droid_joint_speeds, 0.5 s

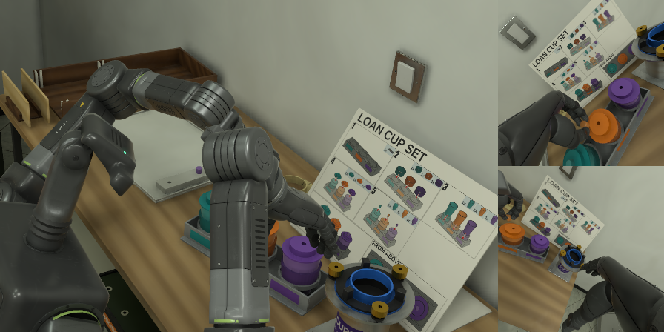R joints 169 60 -80 98 -74 116 -137, 396 -313 1123, 0 0 -100, 100 0 0, 96, tips 15 -12 123, 21 106 124, 4 106 125, -13 107 122, -28 104 102. L joints 148 17 -85 90 91 -92 70, 535 -11 1008, 0 0 -100, -100 9 0, 7, tips 15 -34 124, 24 -56 126, 6 -56 125, -10 -43 56, -22 -42 51. Torso joints 78. Base. Camera -106 -975 1759, 46 72 -51, 86 -50 8

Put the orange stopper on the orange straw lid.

[0.00, 0.00, 0.00, 0.00, 0.00, 0.00, 0.00, 0.00, 0.000, 0.000, 0.000, 0.000, 0.000, 0.000, 0.000, 0.000, 0.000, 0.000, 0.000, 0.000, 0.000, 0.000, 0.000, -0.03, -0.06, -0.01, -0.02, -0.03, 0.02, 0.03, 1.00, 0.000, 0.000, 0.000, 0.000, 0.000, 0.000, 0.000, 0.000, 0.000, 0.000, 0.000, 0.000, 0.000, 0.000, 0.000, 0.000, 0.000, 0.000, 0.000]
